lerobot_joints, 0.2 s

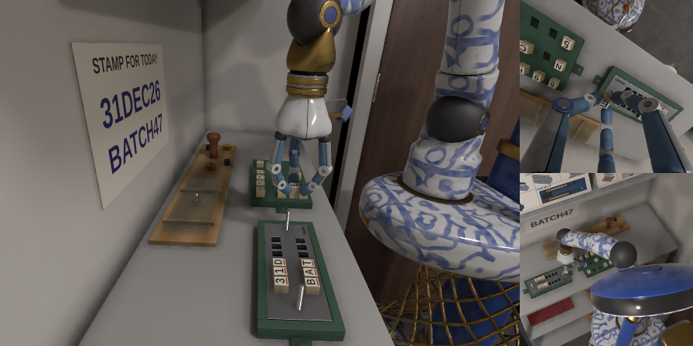R joints -35 14 -11 112 3 54 -67, 419 174 96, 0 0 -100, -1 100 0, 17, tips 0 -16 147, 15 9 147, -14 8 146. Torso joints 478. Base. Camera 492 611 307, -3 -91 -40, -100 0 5
{"j1.pos": -35.3, "j2.pos": 13.9, "j3.pos": -10.6, "j4.pos": 112.1, "j5.pos": 3.0, "j6.pos": 54.2, "j7.pos": -67.2, "grip.pos": 12, "thumb_x.pos": 0.0, "thumb_y.pos": -16.2, "thumb_z.pos": 146.9, "index_x.pos": 14.6, "index_y.pos": 8.6, "index_z.pos": 146.7, "middle_x.pos": -14.0, "middle_y.pos": 8.4, "middle_z.pos": 146.0, "t1.pos": 478.4, "forward.pos": 0.0, "left.pos": 0.0, "turn_left.pos": 0.0}

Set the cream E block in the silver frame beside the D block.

{"j1.pos": -38.3, "j2.pos": 19.1, "j3.pos": -8.8, "j4.pos": 104.8, "j5.pos": 3.5, "j6.pos": 56.0, "j7.pos": -62.4, "grip.pos": 2, "thumb_x.pos": 0.0, "thumb_y.pos": -12.5, "thumb_z.pos": 145.3, "index_x.pos": 10.0, "index_y.pos": 6.0, "index_z.pos": 145.1, "middle_x.pos": -10.5, "middle_y.pos": 5.7, "middle_z.pos": 144.7, "t1.pos": 478.4, "forward.pos": 0.1, "left.pos": -0.1, "turn_left.pos": 0.0}
